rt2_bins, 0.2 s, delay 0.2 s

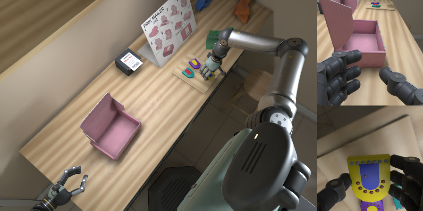R 408 -574 901, 1 -1 -100, 27 96 0, 48, tips 0 -33 145, 23 33 146, 0 33 147, -23 31 147. L 506 289 974, 6 -94 -34, -100 -6 -1, 24, tips 0 22 145, 23 -20 147, 0 -20 146, -23 -20 147. Base. Camera 214 185 1999, 23 -33 -91, -75 -66 5

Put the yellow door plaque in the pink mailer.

0 128 128 128 128 128 128 187 128 128 128 128 128 128 128 128 128 128 128 128 128 128 128 128 128 128 205 128 128 128 128 128 128 128 128 128 128 128 128 128 128 128
